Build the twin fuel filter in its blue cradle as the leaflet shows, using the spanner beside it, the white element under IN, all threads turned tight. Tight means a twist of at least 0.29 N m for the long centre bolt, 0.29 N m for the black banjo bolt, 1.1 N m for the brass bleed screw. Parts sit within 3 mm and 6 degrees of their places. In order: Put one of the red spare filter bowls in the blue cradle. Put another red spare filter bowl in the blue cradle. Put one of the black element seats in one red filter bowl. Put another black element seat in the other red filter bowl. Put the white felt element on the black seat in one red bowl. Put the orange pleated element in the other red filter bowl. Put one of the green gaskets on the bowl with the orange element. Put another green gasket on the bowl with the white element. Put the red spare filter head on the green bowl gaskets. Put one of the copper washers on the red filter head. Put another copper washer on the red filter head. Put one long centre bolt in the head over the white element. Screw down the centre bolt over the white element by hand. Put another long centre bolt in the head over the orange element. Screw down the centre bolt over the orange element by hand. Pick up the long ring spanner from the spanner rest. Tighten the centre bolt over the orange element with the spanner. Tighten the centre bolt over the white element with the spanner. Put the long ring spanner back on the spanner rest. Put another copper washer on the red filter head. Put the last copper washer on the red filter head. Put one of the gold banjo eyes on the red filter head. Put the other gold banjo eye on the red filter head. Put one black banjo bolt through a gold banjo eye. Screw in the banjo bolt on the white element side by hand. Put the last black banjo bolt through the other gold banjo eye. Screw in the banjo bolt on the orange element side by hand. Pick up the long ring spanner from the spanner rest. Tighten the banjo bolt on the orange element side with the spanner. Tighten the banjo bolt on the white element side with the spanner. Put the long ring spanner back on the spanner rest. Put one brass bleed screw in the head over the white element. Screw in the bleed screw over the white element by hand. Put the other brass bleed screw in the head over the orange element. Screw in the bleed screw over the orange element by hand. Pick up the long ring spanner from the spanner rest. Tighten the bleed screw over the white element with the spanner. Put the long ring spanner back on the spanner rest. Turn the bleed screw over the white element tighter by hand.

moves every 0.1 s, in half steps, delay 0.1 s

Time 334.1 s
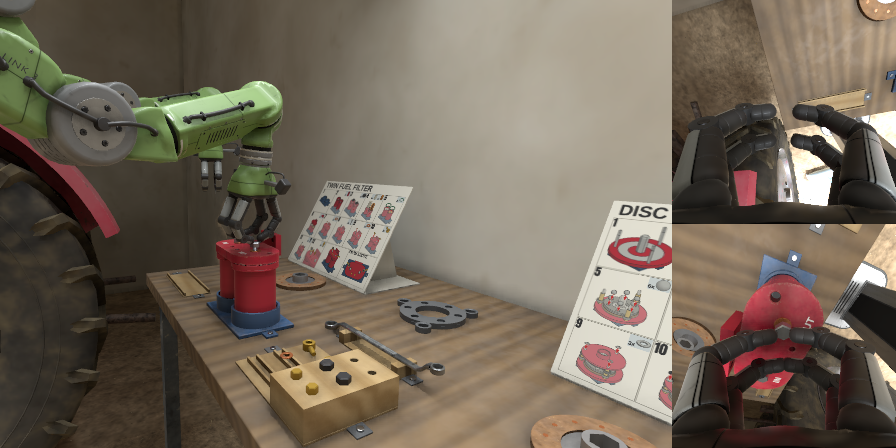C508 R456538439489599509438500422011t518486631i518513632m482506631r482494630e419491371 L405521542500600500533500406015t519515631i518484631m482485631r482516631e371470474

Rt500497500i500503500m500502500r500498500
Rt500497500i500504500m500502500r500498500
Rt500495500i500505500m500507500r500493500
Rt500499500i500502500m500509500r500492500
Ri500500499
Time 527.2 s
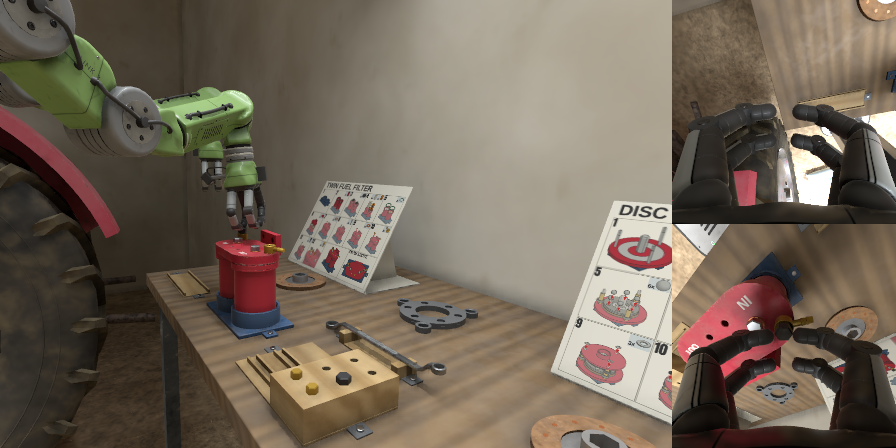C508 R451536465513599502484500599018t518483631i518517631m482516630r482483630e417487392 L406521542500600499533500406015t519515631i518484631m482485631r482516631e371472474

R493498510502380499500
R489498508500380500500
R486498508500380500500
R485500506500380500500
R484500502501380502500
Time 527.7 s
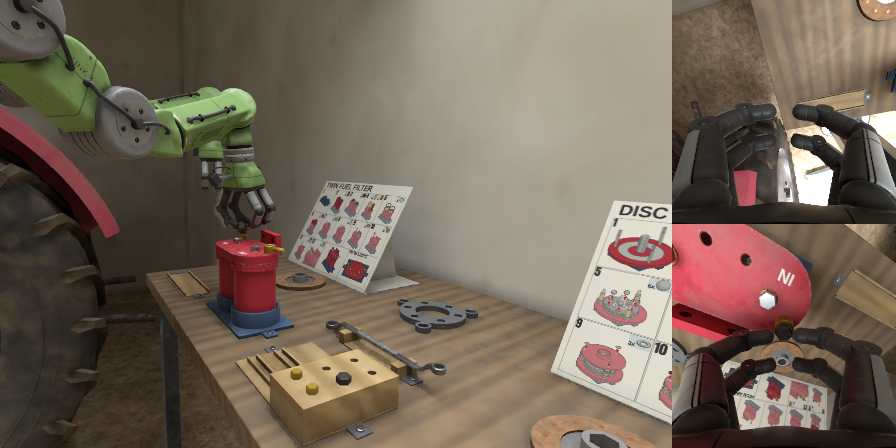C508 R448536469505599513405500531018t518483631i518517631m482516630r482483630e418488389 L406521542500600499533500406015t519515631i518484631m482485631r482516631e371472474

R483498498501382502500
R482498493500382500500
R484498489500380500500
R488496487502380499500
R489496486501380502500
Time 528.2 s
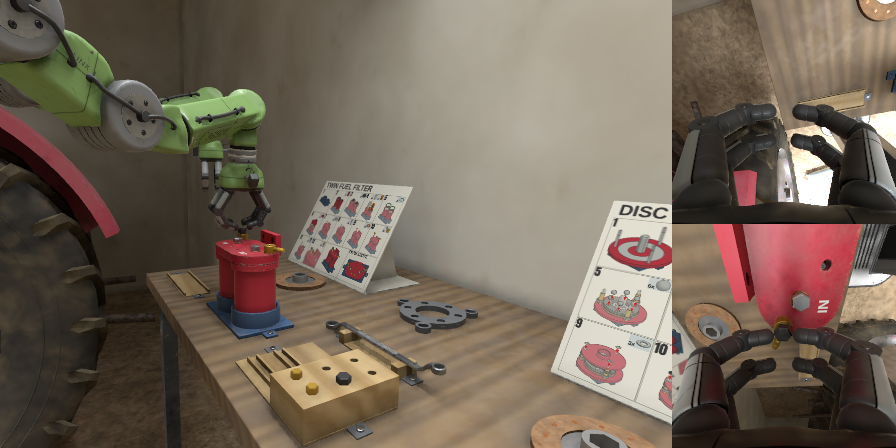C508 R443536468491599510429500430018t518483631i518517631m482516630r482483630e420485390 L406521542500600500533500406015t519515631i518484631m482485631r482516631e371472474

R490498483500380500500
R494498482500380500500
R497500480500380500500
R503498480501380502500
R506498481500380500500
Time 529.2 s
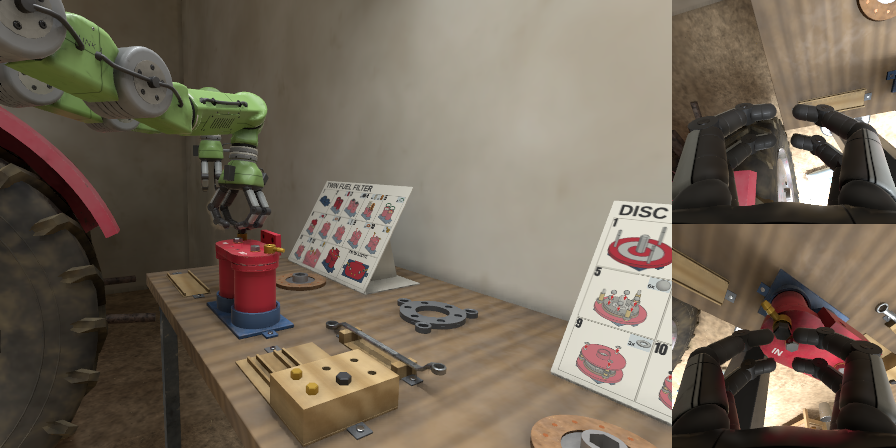C508 R446536460497599487598500480017t518483631i518516631m482516630r482483630e420472396 L406521542500600499533500406015t519515631i518484631m482485631r482516631e371472474

R504498495500472500500t500505500i500495500
R500498497t500504500i500495500m500495500r500505500
Rt500499500i500500499m500495500r500505500
Ri500500499m500495500r500505500
Rm500495500r500505500
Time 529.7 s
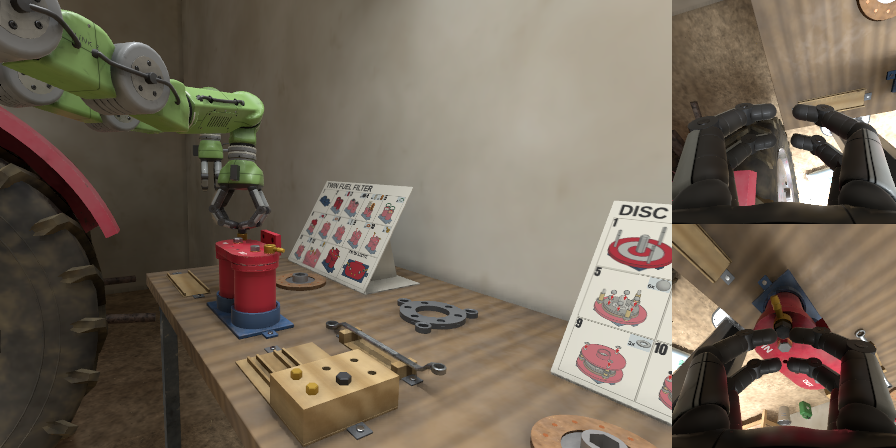C508 R446536460499599486600500492012t518486631i518513631m482509630r482491631e420472396 L406521542500600500533500406015t519515631i518484631m482485631r482516631e371472474

Rm500495500r500505500
Rt500503499i500497499m500498499r500502499
Rt500505498i500495498m500497497r500504497
hold
Rt500505498i500493497m500495497r500505497
Ri500492496r500505497
Rt500506497i500491496m500494497r500506497
Ri500490495m500493496r500507496
Rt500507497i500489495
Rt500508496i500489494m500492495r500508495
R498500497500508500500
R493500498500548500500
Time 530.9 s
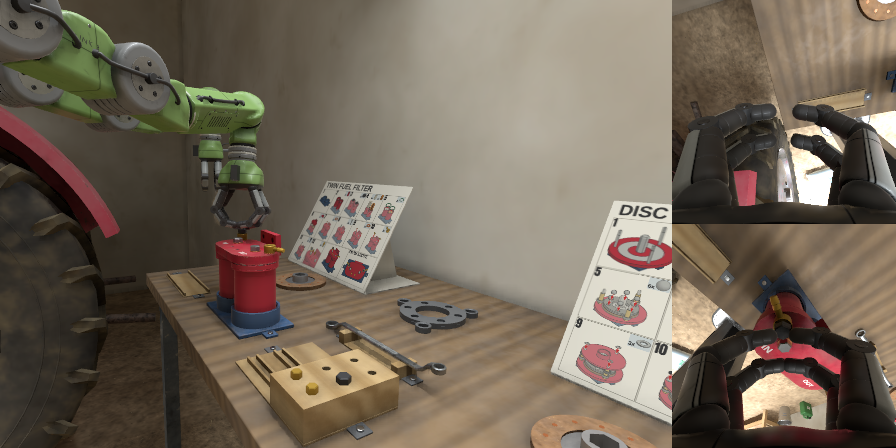C508 R446536460499599486600500491011t518486631i518513631m482506629r482494630e420472396 L406521542500600500533500406015t519515631i518484631m482485631r482516631e371472474

R488500501500592500500
R486500505500616500500i500488493m500491495r500509495
R488500507500620500500
R490500510500620500500
R494500512500622500500
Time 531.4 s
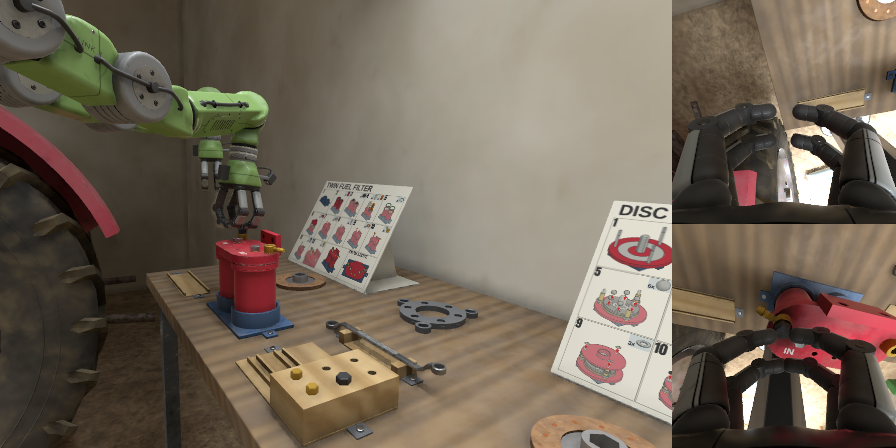C508 R443536462489599492558500418011t518486631i518513631m482506629r482494630e421477395 L405521542500600500533500406015t519515631i518484631m482485631r482516631e371472474

R497500512500622500500
R500500513500620500500
R504500512500620500500
R508500511500622500500
R512500509500622500500
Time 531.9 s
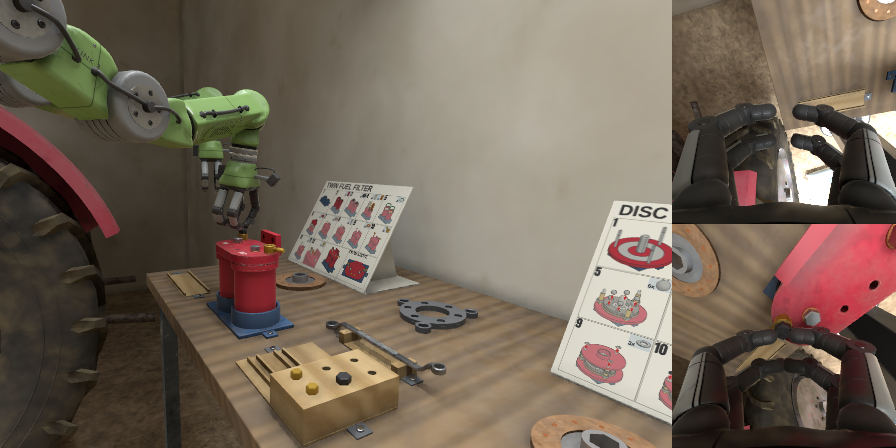C508 R442536467488599506454500411011t518486631i518513631m482506629r482494630e420484391 L406521542500600499533500406015t519515631i518484631m482485631r482516631e371472474

R514500505500620500500
R514500502500620500500
R517500500500622500500
R516500495500620500500
R517500492502620499500
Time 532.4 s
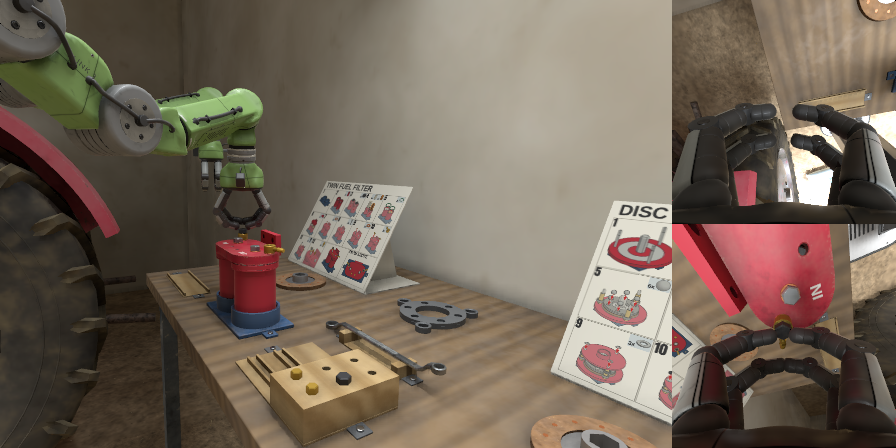C508 R446536469500599514400500500011t518486631i518513631m482506629r482494630e418488389 L406521542500600499533500406015t519515631i518484631m482485631r482516631e371472474

R516502488500620500500
R514502485500620500500
R511502482499620498500
R508500481499620498500
R504500479500620500500
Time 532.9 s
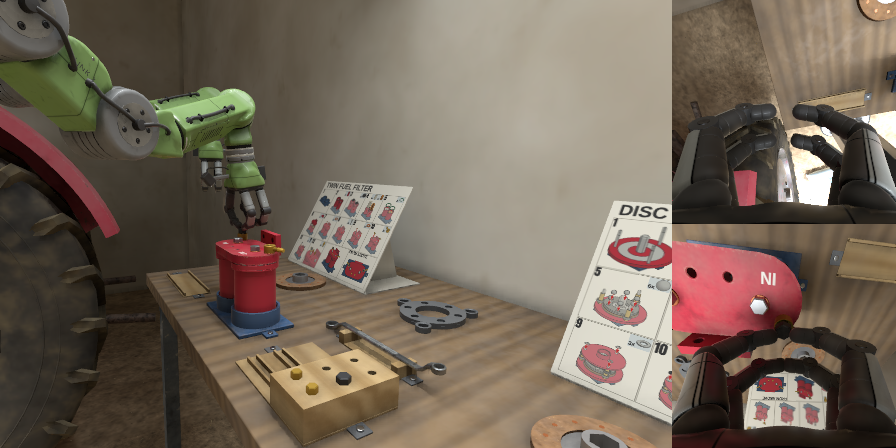C508 R451536467512599506454500589011t518487631i518514631m482506629r482494630e417488391 L406521542500600499533500406015t519515631i518484631m482485631r482516631e371472474

R502500479500620500500
R497500480500620500500
R496500481500612500500t500505497i500490495m500493496r500507496
R495500486500572500500t500502499i500496499m500498499r500502499
Rt500499500i500501500m500501500r500499500
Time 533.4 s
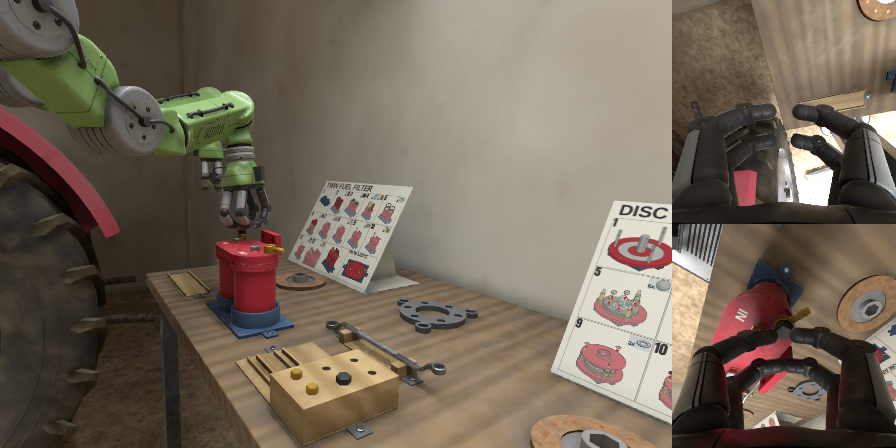C508 R450536462511599493556500583011t518487631i518514631m482506630r482494630e418486394 L406521542500600500533500406015t519515631i518484631m482485631r482516631e371472474

R499500496500504500500
Rt500497500i500503500m500502500r500498500
Rt500497500i500503500m500502500r500498500
Rt500495500i500506500m500507500r500493500
Rt500498499i500503499m500508500r500492500
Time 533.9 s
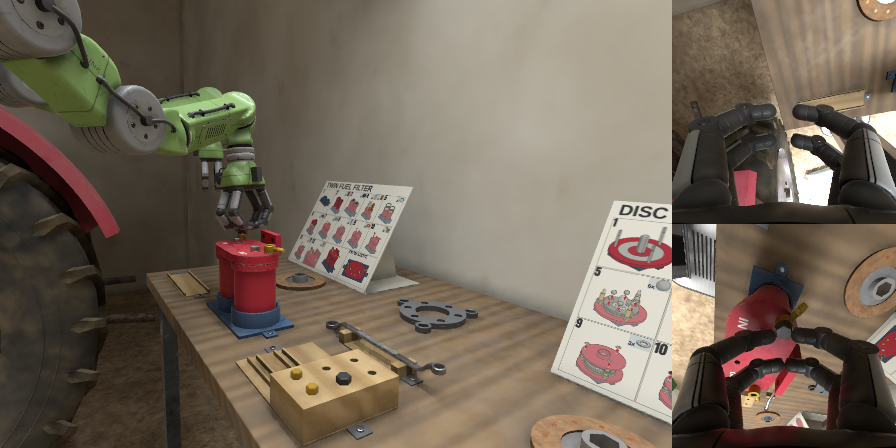C508 R450536462511599492557500582016t518484631i518516631m482508630r482492630e418486394 L406521542500600500533500406015t519515631i518484631m482485631r482516631e371472474

Ri500500499
Rt501501500i500498500m500504501
Rm500502501r500498501
hold
Rt500501500
hold
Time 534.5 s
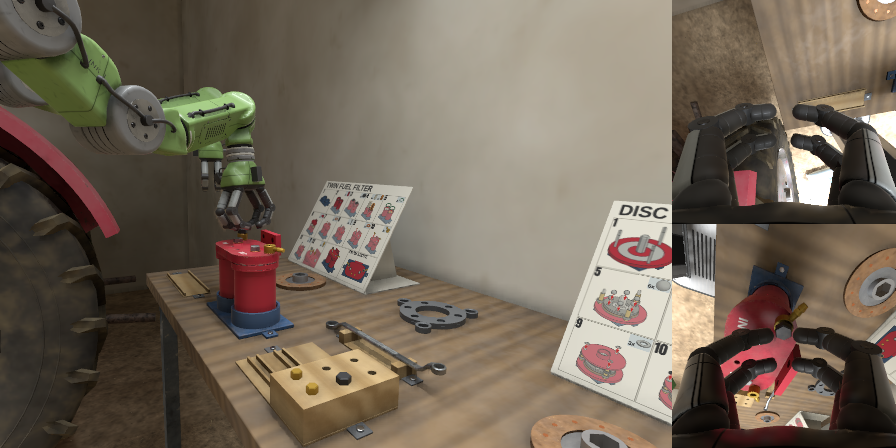C508 R450536462511599492557500582017t519483631i518517631m482516631r482484631e418486394 L406521542500600499533500406015t519515631i518484631m482485631r482516631e371472474

hold
R502498503500452500500
R504498509500402500500
R501500512500382500500
R498498514502382499500
R494500512502380499500
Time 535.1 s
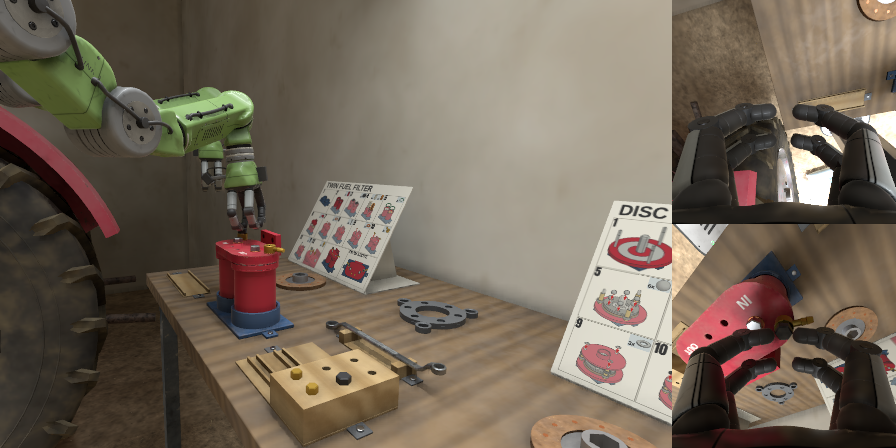C508 R451536465514599502484500599017t518483631i518517631m482516631r482484631e417488392 L406521542500600499533500406015t519515631i518484631m482485631r482516631e371472474

R494498512500380500500
R490498510500380500500
R486498508500380500500
R485500504500380500500
R483498500501380502500
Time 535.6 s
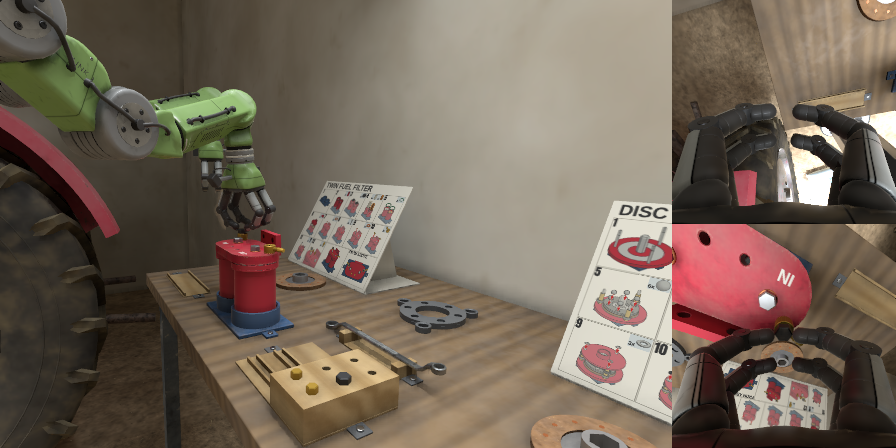C508 R448536469505599513405500531017t518483631i518517631m482516631r482484631e418488389 L406521542500600499533500406015t519515631i518484631m482485631r482516631e371472474

R482498496501380502500
R482498493500382500500
R486498491500382500500
R486498488500380500500
R489496486501380502500
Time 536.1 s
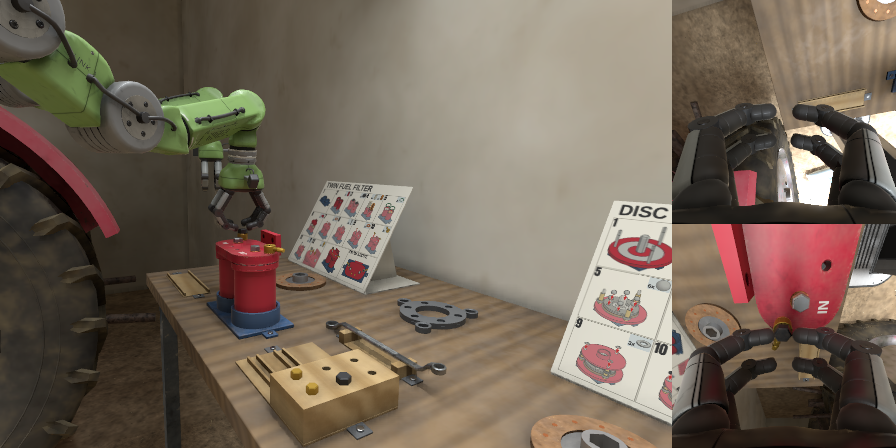C508 R443536468491599510428500430017t518483631i518517631m482516631r482484631e420485391 L406521542500600500533500406015t519515631i518484631m482485631r482516631e371472474

R491498482501380502500
R496498481502380499500
R497498480502380499500
R500498480500380500500
R506498481500380500500
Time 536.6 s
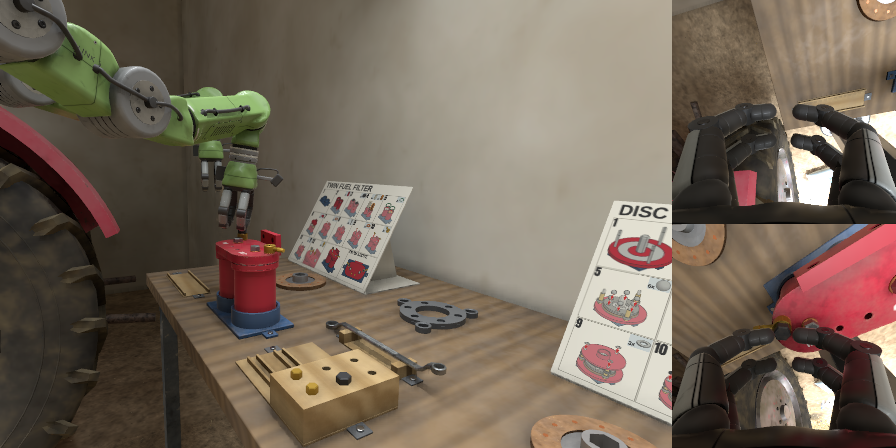C508 R442536463487599496529500404017t518483631i518517631m482516631r482484631e421479394 L406521542500600500533500406015t519515631i518484631m482485631r482516631e371472474

R508498484500380500500
R512498486500380500500
R514498489500380500500
R513498490500388500500i500497500m500497500r500503500
R508500494500428500500i500495500m500495500r500505500
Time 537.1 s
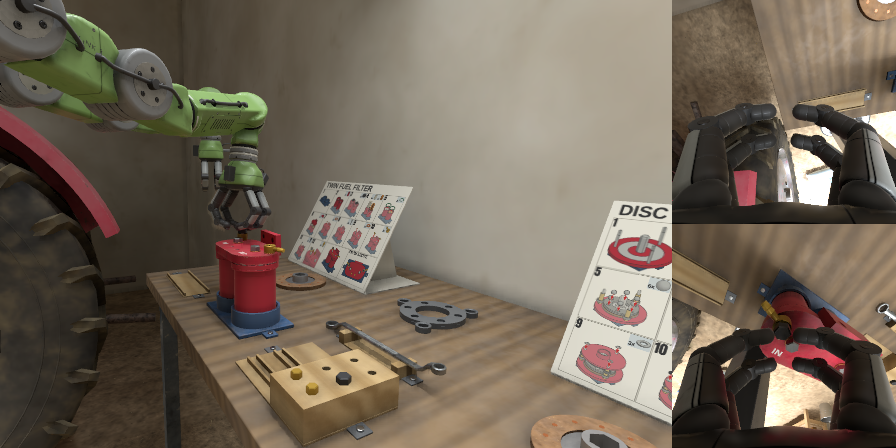C508 R446536460497599486598500479017t518483631i518516631m482516631r482484631e420473396 L406521542500600499533500406015t519515631i518484631m482485631r482516631e371472474

R502498496500472500500i500495500m500495500r500505500
Ri500495500m500495500r500505500
R499498496i500500499m500495500r500505500
Rm500495500r500505500
Rm500495500r500505500
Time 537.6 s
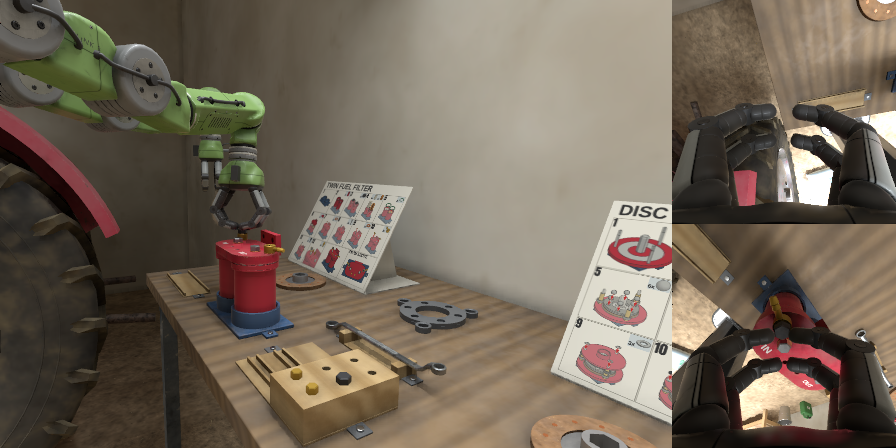C508 R446536460499599486600500492013t518484631i518513630m482508631r482491631e420472396 L406521542500600499533500406015t519515631i518484631m482485631r482516631e371472474

Rt500502499i500498499m500499499r500502499
Rt500505498i500493498m500496497r500504497
Rt500507497i500491496m500494495r500507495
Ri500490496m500493496
Rt500507497i500489495m500492496r500508496
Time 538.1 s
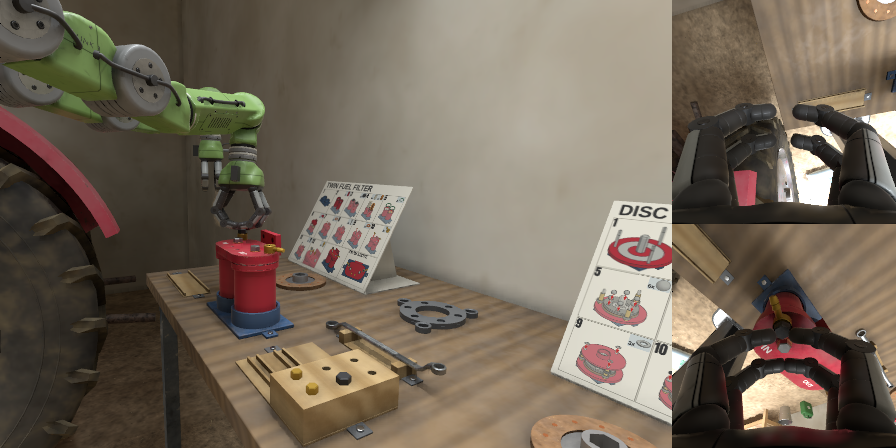C508 R446536460499599486600500491011t519486631i518513631m482506629r482494630e420472396 L406521542500600500533500406015t519515631i518484631m482485631r482516631e371472474

Ri500488494r500508495
Rt500508496i500487493m500491495r500509495
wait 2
R492500499500546500500
R486500501500592500500
R485500504500614500500
R488500507500616500500
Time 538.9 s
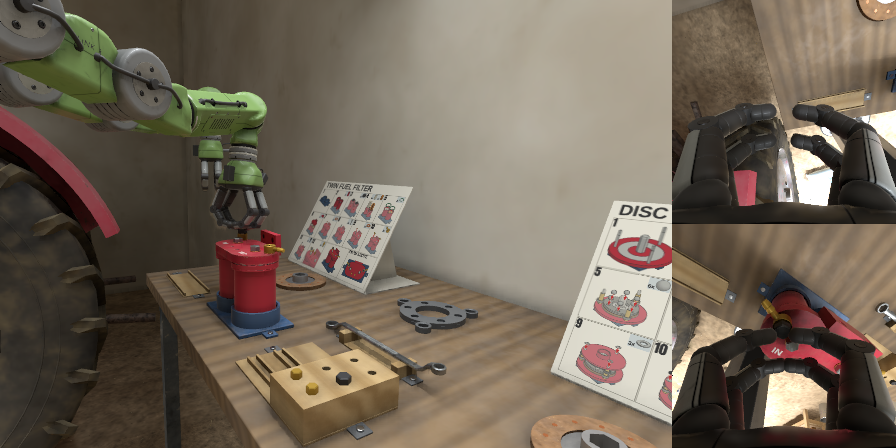C508 R444536461492599489582500442011t519486631i518513631m482506629r482494630e421475395 L406521542500600500533500406015t519515631i518484631m482485631r482516631e371472474

R490500510500616500500
R494500512500616500500
R497500512500614500500
R500500513500614500500
R504500512500616500500
